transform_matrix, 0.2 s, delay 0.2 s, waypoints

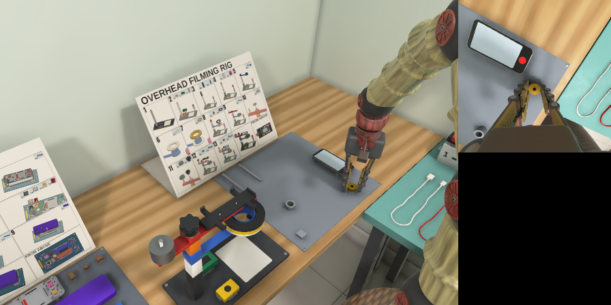R 378 -350 24, 0 0 -100, -87 -50 0, 26. Base. Camera 32 440 795, 57 -52 -64, -67 -74 0
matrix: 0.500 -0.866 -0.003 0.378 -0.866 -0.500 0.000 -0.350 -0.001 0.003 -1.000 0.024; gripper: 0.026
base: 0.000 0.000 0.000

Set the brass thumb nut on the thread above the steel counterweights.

matrix: 0.500 -0.866 0.006 0.378 -0.866 -0.500 0.004 -0.349 0.000 -0.008 -1.000 0.038; gripper: 0.016
base: -0.001 0.000 0.000
